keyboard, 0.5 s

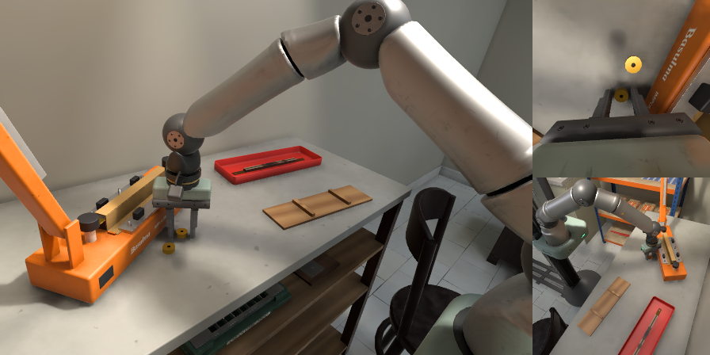R -125 450 593, 0 100 0, -99 0 -15, 34. Base. Camera 465, 6 45 89, 99 -13 0

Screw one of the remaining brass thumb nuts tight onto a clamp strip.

> r9 q1 x34
